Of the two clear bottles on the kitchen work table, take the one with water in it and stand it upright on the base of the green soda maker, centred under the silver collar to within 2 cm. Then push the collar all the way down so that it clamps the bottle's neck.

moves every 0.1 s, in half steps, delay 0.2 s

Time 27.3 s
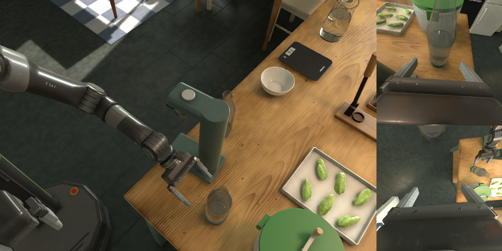C559 R436619270500600500567500574110e368591283 L507743337565557451440500420110e411707408

L538518466
L545522461
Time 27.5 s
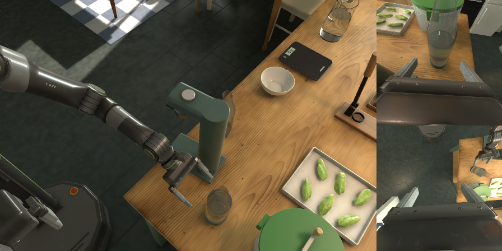C559 R435619270500600500567500574110e368591283 L509744336566557450440500420110e412707407

L543520463
L536516470
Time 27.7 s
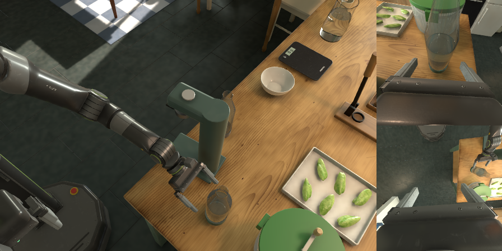C559 R436619270500600500567500574110e368591283 L514747332565557450440500420110e415707400

L528512477500500500460
R485500503 L521508483500500500460
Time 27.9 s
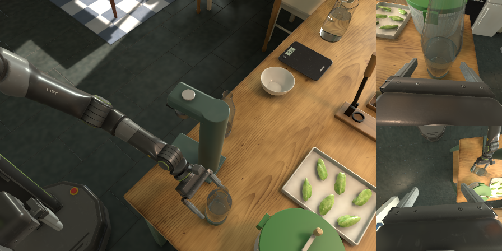C559 R436619269500600500567500574110e368591283 L520750327565557450440500420110e421704390

L512504488500500500460
hold
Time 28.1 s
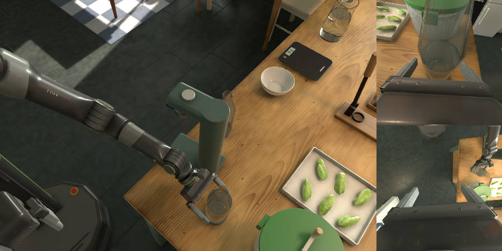C559 R436619269500600500567500574110e368591283 L523751325565557450439500420110e422703388

hold
L494494501500500500460
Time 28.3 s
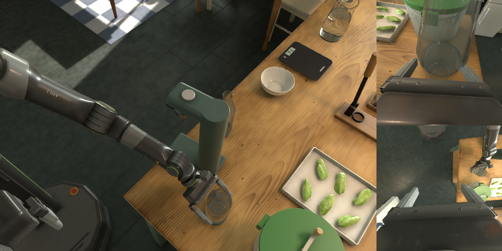C559 R436619270500600500567500574110e368591283 L524752324565557450439500420105e424702384

L494496501500500500460
L496496501500500500490
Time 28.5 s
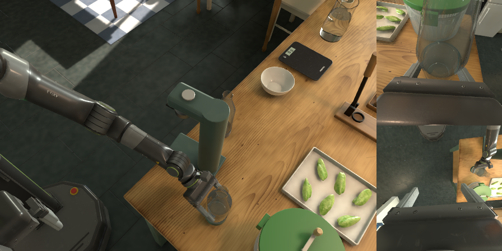C559 R436619269500600500567500574110e368592283 L524752324565557450439500420079e425701384

L496496501500500500490
L494496501500500500490
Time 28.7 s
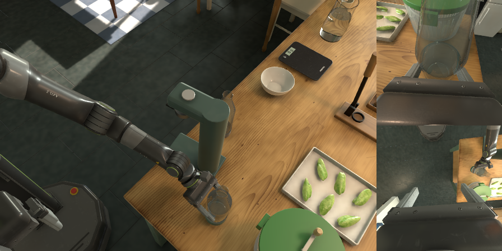C559 R436619269500600500567500574110e368592283 L524752324565557450439500420079e425702384

hold
hold
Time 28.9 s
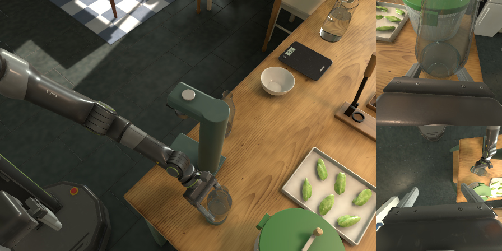C559 R436619269500600500567500574110e368592283 L524752324565557450439500421079e425701384

hold
hold
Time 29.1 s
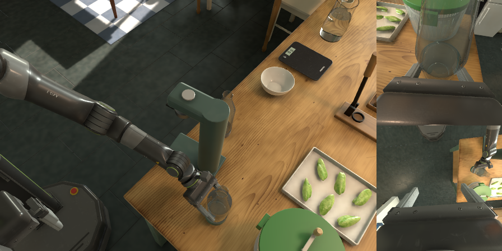C559 R436619269500600500567500574110e368592283 L524752324565557450439500421079e424702384

hold
hold
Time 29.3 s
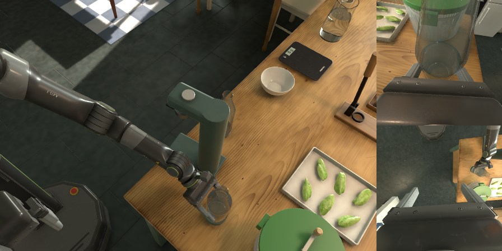C559 R436619269500600500567500574110e368592283 L524752324565557450439500421079e424702384

hold
L494478501
L491460505500498500500
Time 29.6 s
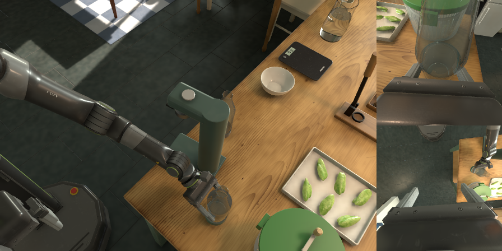C559 R436619269500600500567500574110e368592283 L524752324565557450439500421079e424702384

L484454507498496498500
L469464517498496498500
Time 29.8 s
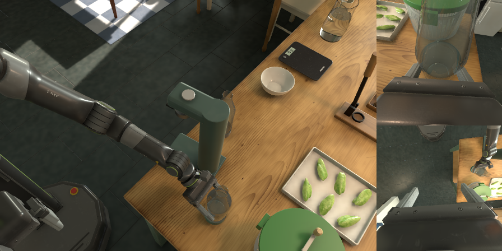C559 R436619269500600500567500574110e368592283 L524751324565558451440500420079e424702385

L446476531498496498500
L430484542498494498500
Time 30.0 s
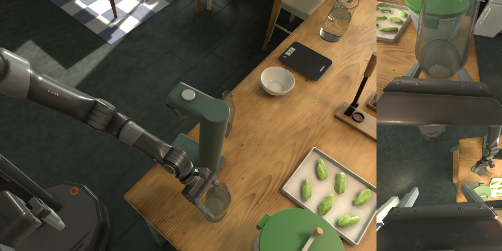C559 R436619270500600500567500574110e368591283 L522747326566558452441500419079e423703388

L420492553
L417492555
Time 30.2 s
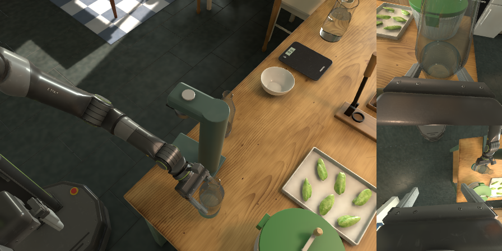C559 R436619269500600500567500574110e368591283 L513745331567558454443500418079e415707399

L417496557500502498500
L417496558500504498500
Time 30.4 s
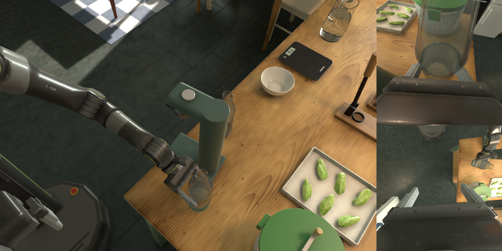C559 R436619269500600500567500574110e368591283 L507745336567558454444500417079e412708403

L418494561
L420494563498506498500
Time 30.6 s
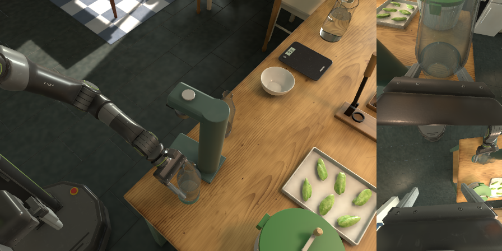C559 R436619270500600500567500574110e368591283 L498745343567558454443500418079e405709412

L423494566500508498500
L427496570500508498500
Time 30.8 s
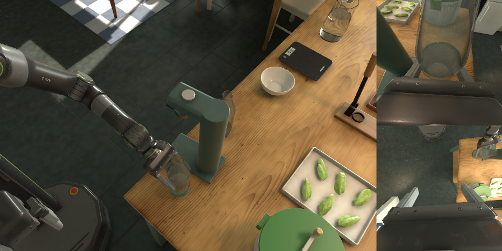C559 R436619270500600500567500574110e368592283 L489745349567558453442500418079e398708422

L430496573498506500500
L438496578500506500500
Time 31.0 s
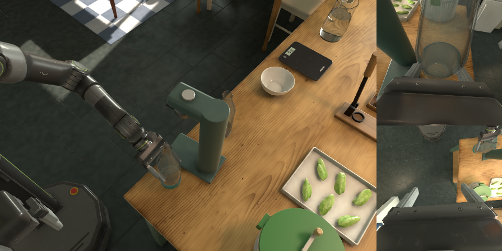C559 R436619270500600500567500574110e368592283 L481745357565558451440500420079e392705431

L448494586
L462494591500502498500
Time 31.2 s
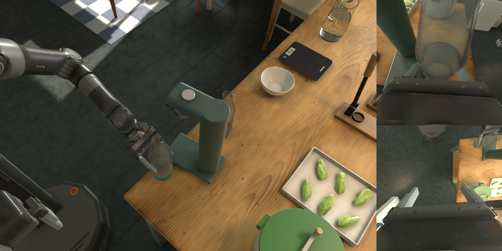C559 R436619270500600500567500574110e368592283 L474745366564557449438499422079e387700441

L484496591500500498500
L505496588500496500500
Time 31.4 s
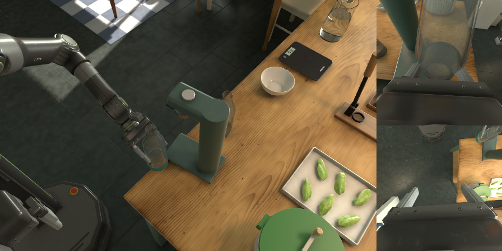C559 R436619270500600500567500574110e368592283 L469745376563558448437500422079e384692450

L523496575500492500500
L532496560500490498500
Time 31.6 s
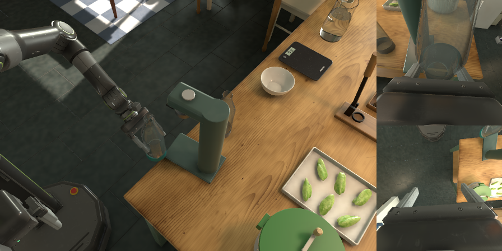C559 R435619270500600500567500574110e368592283 L468745386564557448437500422079e383684457

L532494546500490498500
L527492533500490500500
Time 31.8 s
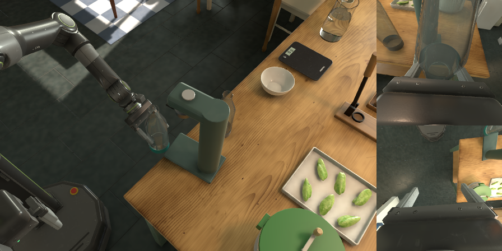C559 R436619270500600500567500574110e368592283 L472745394565557450440500420079e385678460

L513492517
L499492504500498498500
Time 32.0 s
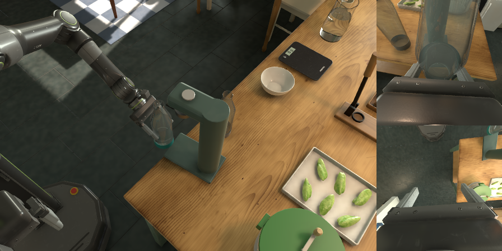C559 R436619270500600500567500574110e368592283 L476745398567557453442500418079e387676461

L494492501
hold
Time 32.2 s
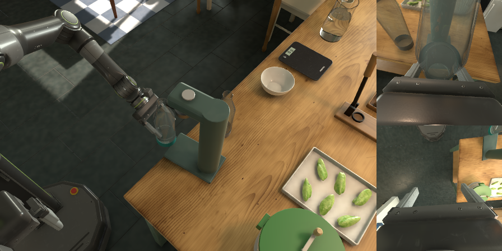C559 R436619270500600500567500574110e368592283 L478745400568558454444500417079e388675460

hold
hold
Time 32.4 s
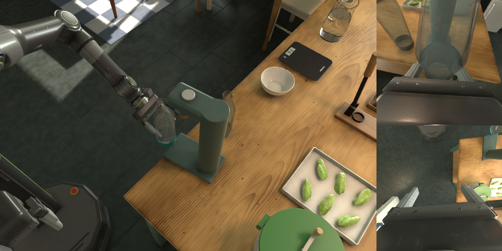C559 R436619270500600500567500574110e368592283 L478745400568557454444500417079e388675460

L508492489
L522494478
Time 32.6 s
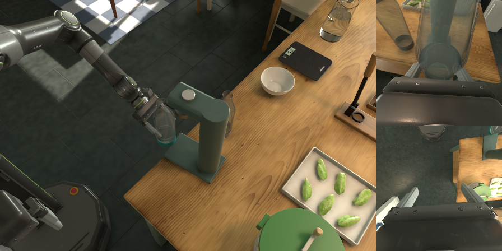C559 R436619270500600500567500574110e368592283 L478746400568557454444500417079e388675460

L533494471
L538494470
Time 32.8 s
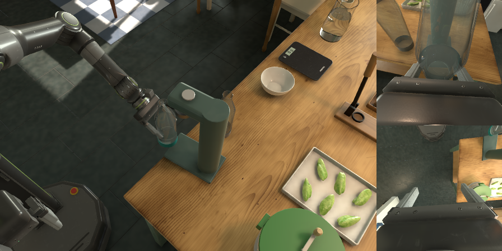C559 R435619270500600500567500574110e368592283 L480746398568557454444500417079e389676460

L536492468
L533492471
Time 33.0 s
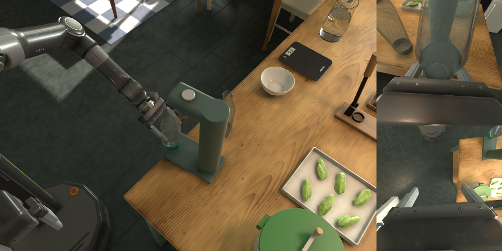C559 R436619270500600500567500574110e368592283 L486746394568557454444500417079e393681455

L529492475
L524494478
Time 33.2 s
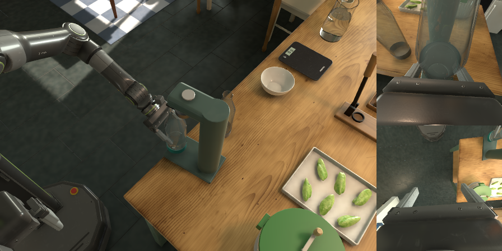C559 R436619269500600500567500574110e368592283 L490746391568558454444500417079e396684452

L519498483
L512498488
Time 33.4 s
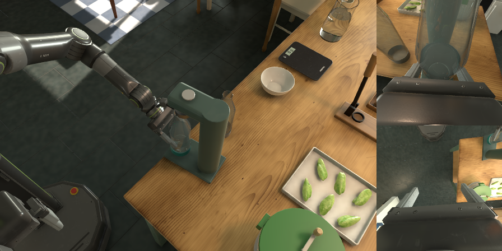C559 R436619269500600500567500574110e368592283 L493746389568557454444500417079e397685450

L503502492
L496504497
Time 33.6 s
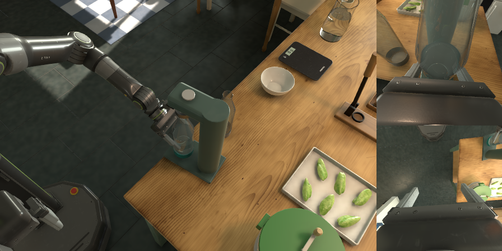C559 R436619270500600500567500574110e368592283 L496747387568557454444500417079e398687448

hold
hold
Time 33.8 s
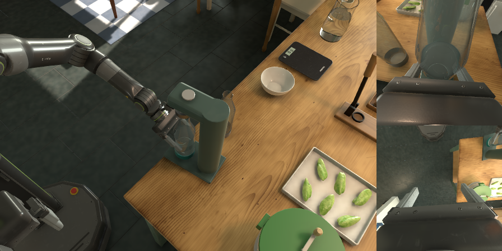C559 R436619269500600500567500574110e368592283 L496748386568557454444500417079e399689446

L494494499
hold
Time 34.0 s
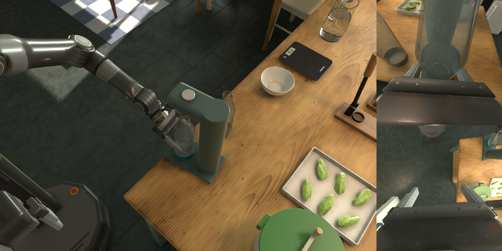C559 R436619270500600500567500574110e368592283 L496748387568557454444500417079e399689446

L496498499500500500519
hold
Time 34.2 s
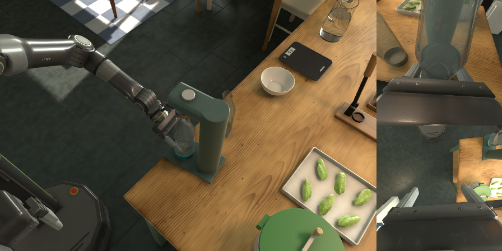C559 R436619270500600500567500574110e368592283 L496748386568557454444500417079e399689446

hold
hold
